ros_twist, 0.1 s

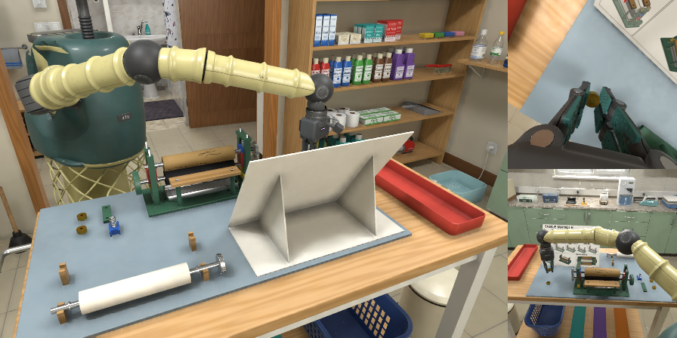R 922 179 947, 0 -1 -100, -14 -99 1, 19. Base. Camera 1388 -725 1439, -54 70 -46, 79 61 0

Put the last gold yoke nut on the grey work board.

twist: {linear: {x: -0.003, y: -0.001, z: -0.131}, angular: {x: -0.01, y: 0.03, z: -0.98}}
gripper: {position: 0.010}
cmd_vel: {linear: {x: 0.000, y: 0.000}, angular: {z: 0.00}}
